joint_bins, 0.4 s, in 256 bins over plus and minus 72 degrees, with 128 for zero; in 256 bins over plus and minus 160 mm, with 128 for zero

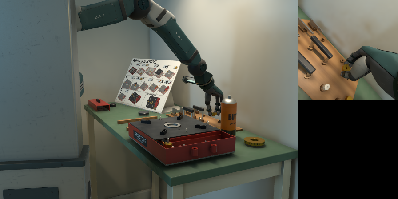R joints 63 65 70 8 0, 402 -627 64, 0 0 -100, 46 -89 0, 20, tips 15 27 124, 22 62 126, 4 62 125. Torso joints 728. Base. Camera -884 -232 383, 98 -9 -19, -9 -100 -1

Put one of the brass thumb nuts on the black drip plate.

132 107 153 125 128 14 128 128 128 128 127 128 128 128 128 128 128 128 128
